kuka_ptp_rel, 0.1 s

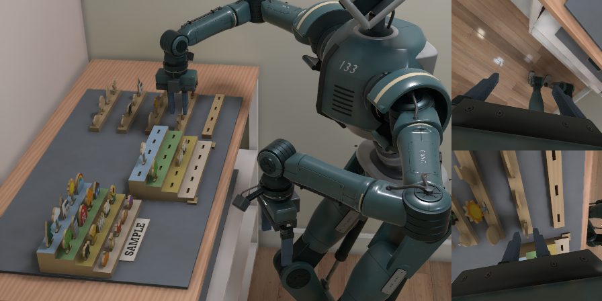R joints 73 78 -80 102 85 -85 140, 411 -422 86, -1 0 -100, -90 43 0, 26. L joints 79 69 -79 124 -93 93 -126, 369 282 130, 0 0 -100, 0 -100 0, 110. Torso joints 370. Base. Camera 799 1442 1129, -23 -82 -53, -96 29 -2

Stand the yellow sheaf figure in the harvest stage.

R: PTP_REL {A1 -0.49, A2 -0.09, A3 -0.23, A4 -0.14, A5 -0.27, A6 0.67, A7 -0.01}
